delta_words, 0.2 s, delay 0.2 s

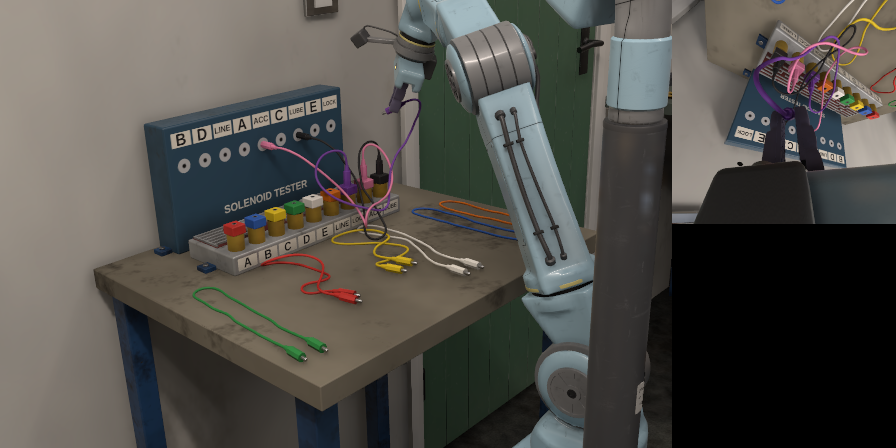R 88 286 1381, -32 92 22, -5 21 -98, 11. Camera 504, -2 34 94, 100 5 0

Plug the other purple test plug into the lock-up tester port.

R left 48 down 20 away 69 cw 33 tipleft 25 close 11
